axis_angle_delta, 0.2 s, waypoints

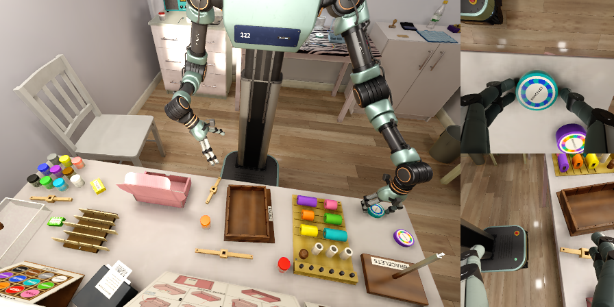R 351 -136 137, 0 64 -77, 100 -1 0, 126, tips 0 -85 139, 12 84 140, -12 84 141. L 465 517 18, 0 0 -100, 0 100 0, 67, tips 0 43 146, 12 -41 147, -12 -42 147. Base. Camera 983 11 817, -66 -10 -74, -16 99 1

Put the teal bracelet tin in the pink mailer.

right position: 0.0 0.0 0.0; thumb: 0.0 0.0 0.0; index: 0.0 0.0 0.0; middle: 0.0 0.0 0.0
left position: -0.1 0.0 0.0; gripper: 6.8; thumb: 0.0 -0.1 0.0; index: 0.0 0.1 0.0; middle: 0.0 0.1 0.0
base: 0.0 0.0 0.0
